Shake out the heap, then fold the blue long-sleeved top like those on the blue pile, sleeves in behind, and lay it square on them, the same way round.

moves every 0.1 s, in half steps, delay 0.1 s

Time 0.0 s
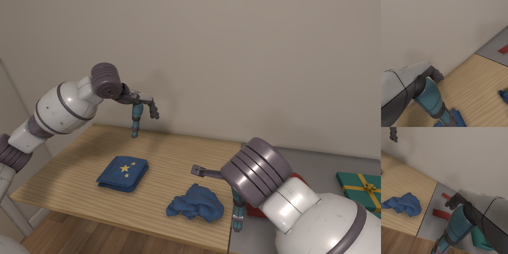C533 R532617342501600500541500591119t521486652i530630654m506630655e588610238 L452614434500600500459500409119t522514652i530370654m506370654e340615392

hold
R492506507502498499500t500503501i500497501m500496500
R481514515508496498500t500505501i500495501m500495500
R472524524510496497500t500508501i500492501m500492500
R466528530510496497500t500504501i500495500m500495500
R462532534510496497500t500505500i500495500m500493500
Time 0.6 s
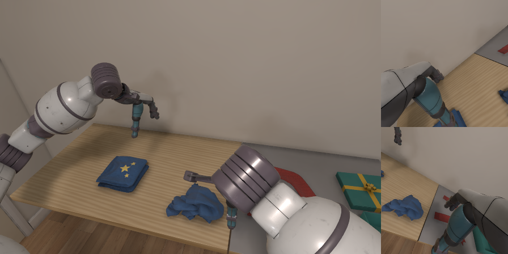C533 R527620346502600505539495592110t522493653i530622655m506624654e588611240 L452614434500600500459500409119t522514652i530370654m506370654e340615392

R460536535512496496500t500505500i500496500m500495500
R457538535512494496500t500508500i500493500m500492500
R458538536512494496500t500509500i500491500m500491500
R458538536510496497500t500511500i500490500m500490500e496514539
R462540534510496497500t500511500i500489500m500489500
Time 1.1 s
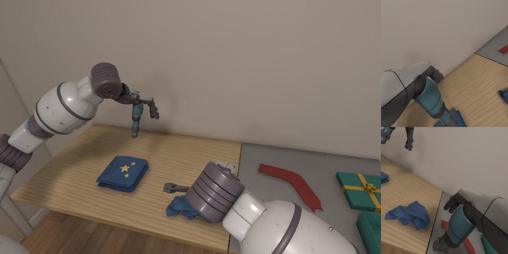C533 R516630357505599515534484593089t522503654i530612655m506613654e587616250 L452614434500600500459500409119t522514652i530370654m506370654e340615392

R463536532512494496500t500510500i500489500m500489500
R465536528511494496500t500510500i500490500m500495500
R468536524510496497500i500496500m500495500
R470534525510498497500t500502500i500496500m500495500
R472536524508496498500t500502500
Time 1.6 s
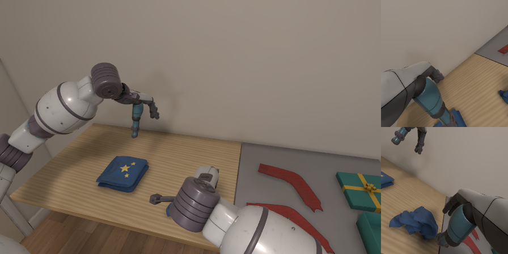C533 R507640365508597524530475592062t522517654i530599655m506601655e585621260 L452614434500600500459500409119t522514652i530370654m506370654e340615392

R471536522508496498500i500497500m500499500
R473536521508498498500t500513498i500491499m500497499
R473536521508498498500t500501500i500498500m500497500
R475536521508496498500t499500500i500499500m500499500
R476534520510496497500t500497500i500501500
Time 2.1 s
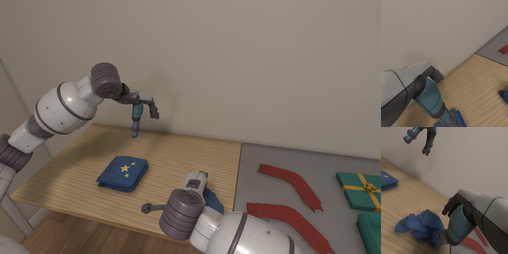C533 R499649371509595531527468591051t522523653i530593655m506595654e583629267 L452614434500600500459500409119t522514652i530370654m506370654e340615392

R477532517510496497500t500501500m500498500
R481530515508496498500t500504500i500497500m500498500
R484526513508498498500t500501500i500499500m500499500
R488522511508498498500t500501500
R491516505506498499500t500508499i500496499m500497499
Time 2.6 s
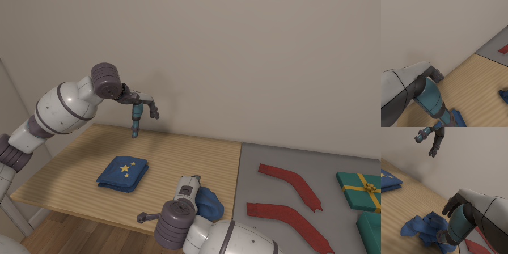C533 R494657376510592539523460589049t521523653i530592655m506594654e580636271 L452614434500600500459500409119t522514652i530370654m506370654e340615392

R496508502t500501500i500501500m500498500
Rt500502500i500499500m500499500
Rt500496501i500502501m500500501
Ri500501500
R501504502502500499500t500498500
R502512504506500499500
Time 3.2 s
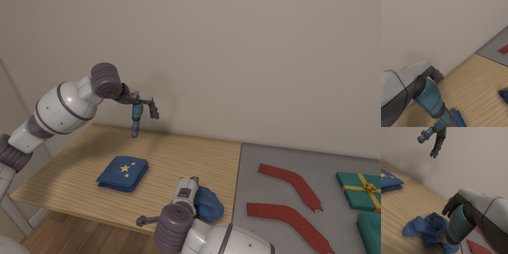C533 R493659377511591541523458588048t521524654i530592655m506593655e580638272 L452614434500600500459500409119t522514652i530370654m506370654e340615392

R504520507508500498500
R505526509508500498500e500512491
R501522511506498499500e506478494
R499514507504498500500e509430504
R503508505504500498500e513408507
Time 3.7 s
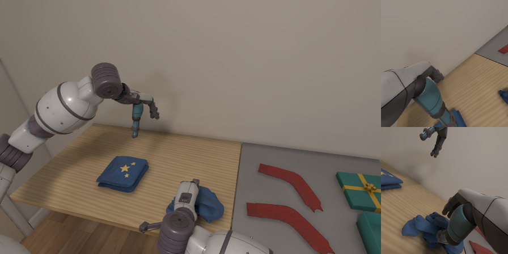C533 R494664379511588546521452585048t521524653i530592654m506593655e580639270 L452614434500600500459500409119t522514652i530370654m506370654e340615392

R505504502e506436503
Re503474501
hold
hold
R501506506496498502500
